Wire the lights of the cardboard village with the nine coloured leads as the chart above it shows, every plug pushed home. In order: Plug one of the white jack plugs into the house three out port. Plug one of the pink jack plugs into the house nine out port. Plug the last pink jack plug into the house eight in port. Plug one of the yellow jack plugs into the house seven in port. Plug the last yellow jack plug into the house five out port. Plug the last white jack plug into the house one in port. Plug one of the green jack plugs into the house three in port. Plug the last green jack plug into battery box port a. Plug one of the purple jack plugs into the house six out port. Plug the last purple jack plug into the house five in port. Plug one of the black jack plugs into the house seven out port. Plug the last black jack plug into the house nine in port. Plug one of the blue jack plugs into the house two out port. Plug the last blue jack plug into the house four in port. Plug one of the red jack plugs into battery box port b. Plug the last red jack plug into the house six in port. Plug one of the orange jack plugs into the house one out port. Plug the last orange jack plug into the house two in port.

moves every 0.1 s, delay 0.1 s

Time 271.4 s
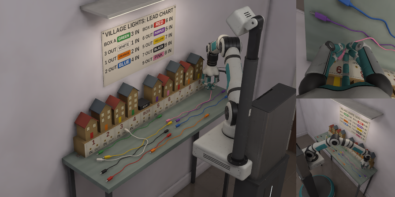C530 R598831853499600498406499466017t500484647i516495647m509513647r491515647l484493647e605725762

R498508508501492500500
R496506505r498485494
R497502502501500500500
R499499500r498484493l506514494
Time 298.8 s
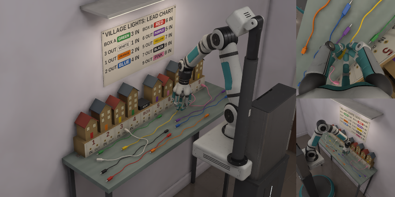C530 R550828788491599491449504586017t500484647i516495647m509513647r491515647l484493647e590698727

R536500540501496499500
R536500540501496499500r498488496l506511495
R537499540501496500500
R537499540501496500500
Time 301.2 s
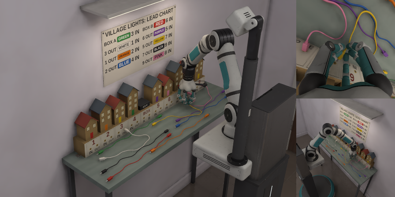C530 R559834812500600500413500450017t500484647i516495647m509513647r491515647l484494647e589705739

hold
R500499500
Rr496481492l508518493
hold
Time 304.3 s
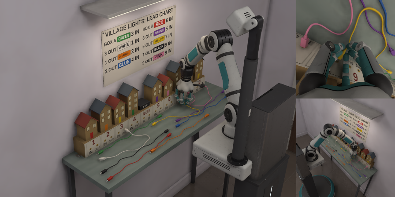C530 R555835815497600503413499450016t500484647i516495647m509513647r491514647l484494647e588707741

R500495500
R500494500r494474488
R499495500501500502500
R499498501503500503500i499500499l511524488
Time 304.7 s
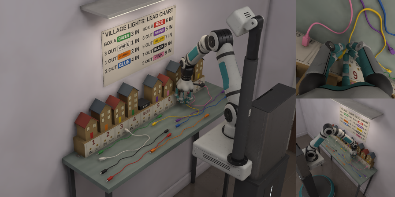C530 R555834815496600503413498450016t500484647i516495647m509513647r491514647l484494647e588706740

R499499502504500504500
R498499502505500505500
R496499503507500507500
R496499504508500509500i499501500r493473488
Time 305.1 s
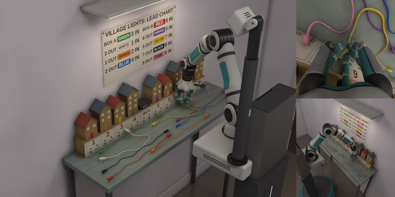C530 R555834815492599507413496451016t500484647i516495646m509513647r491514647l484494647e589705739

R496499504508500509500l510525488
R496498505508500509500
R495498506508500508500i498501499l508527489
R495497506506500506500i497501499r489475489l507527489
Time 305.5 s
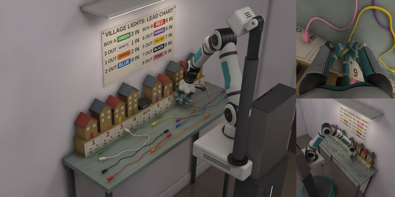C530 R553835816480597517414491450015t500484647i517494647m509513647r494513646l488492646e591703737

R496498505504500504500i495502498l506528489
R496497506504500503500r488475489
Ri495502498l505529489
R496497505r487475489
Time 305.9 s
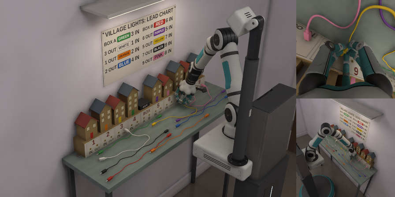C530 R553834817475594522415489449015t500484647i518494647m509513647r494513646l487492646e593702736

Ri495502498r487474489l505529489
Rl505530489
Rt500499500i496502498m501501500r486475489l503530489
R501498500t500496500i500501498m503504500r483478490l499529490
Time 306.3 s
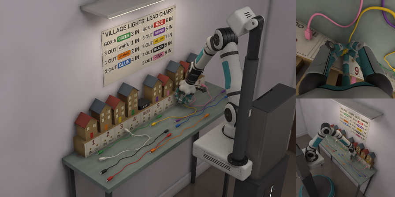C530 R552834817474594523415489449016t500484647i517495647m509513647r493514646l486493646e592702736

R505499496t500492500i504499498m505507500r480482490l494528490
R507499494t500490500i509497499m506509500r478485490l491526490
R507498494t500489500i516495501m507510500r479488491l490523490
R506497494t500490500i515495501m506509500r481490491l490521491
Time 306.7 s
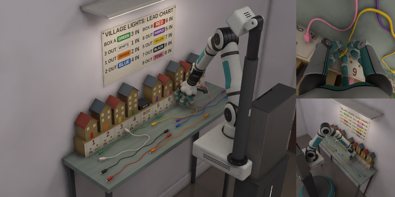C530 R555835815474594523415489449035t500475647i521494645m514520646r480518646l474497646e593701735

R506494495i509497502r483488492l494518492
R506488497501500501500r487488493l498516493
R506484498i500500501m501501500r492487494l502513494
R508481500r508502502l505494502
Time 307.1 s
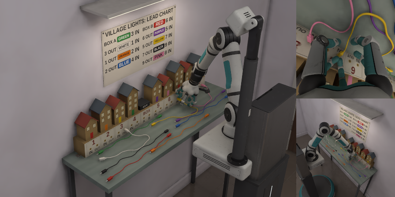C530 R557832814474593524415489449055t500467647i533490647m519527646r464517642l462506642e595700733

R510480504r513507504l506487504
R508485504r513508504l505486504
Rr508506503l502491503
R501499500r505504501l501495501
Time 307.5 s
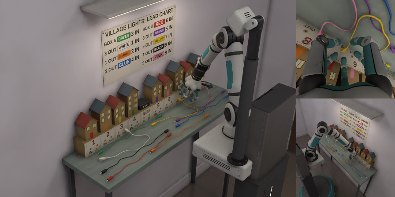C530 R560825815473593524415489449051t500466647i532490647m519527646r477524645l467493646e598697729

Rr503502501l501498501
R501499499
R499498491499500499500
R495497480499500497500
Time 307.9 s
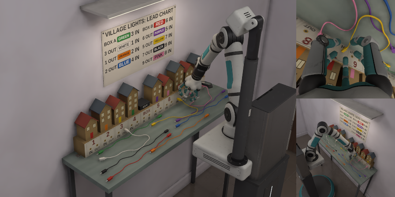C530 R560825815474594524415489449051t500466647i532490647m519527646r480527647l468490647e598697729

R489495466498500495500
R485494456497500493500
R480495452496500492500
R475496454495501492500
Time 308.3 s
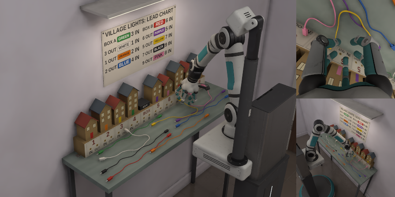C530 R555824799482596521414494450051t500466647i532490647m519527646r480527647l468490647e596694720

R471497457495501492500
R467499460495500492500
R464501462495500492500
R462503465495500492500
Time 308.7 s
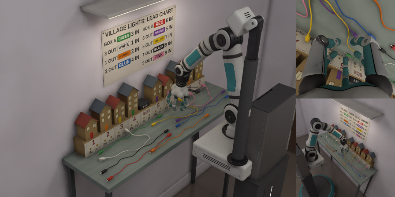C530 R542823781494599514413502450051t500466647i532490647m519527646r480527647l468490647e592692713

R459507469495500492500
R457511474496500493500
R464511481497500494500
R473509487497501496500
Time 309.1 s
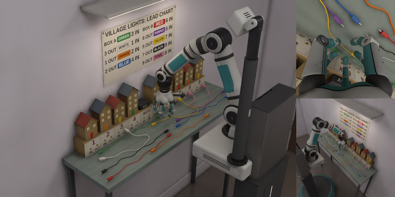C530 R524827768507599509414510450051t500466647i532490647m519527646r480527647l468490647e580696714

R483506491498501498500
R490503494498500499500
R495501497
R499500500500500500500
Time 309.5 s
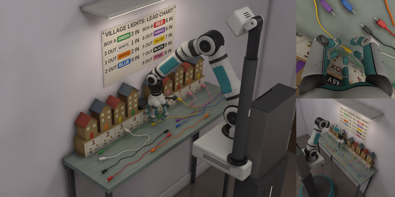C530 R517829764511599506414512451051t500466647i532490647m519527646r480527647l468490647e573700716

hold
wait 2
R501499500
R501502501500499500500t500503500i497501500m499498500r502497500l503501500
R500509503500498500500t500505500i496501500m498496500r503496500l505501500
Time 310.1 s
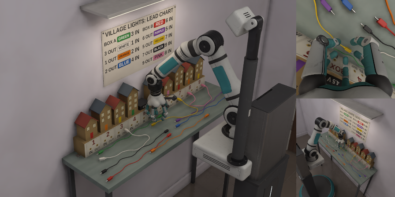C530 R516830764511599506414512451051t500466647i532490647m519527646r480527647l468490647e572700716

R500516505500497500500t500501500i499500500m500499500r501499500l502500500
R500518505500497500500t500504499i494502498m496495498r504495498l507502498
R501516504t500502500i498500500m499499500r501499500l502500500
R501512502500499501500t500503499i496501499m498497499r503496499l504501499
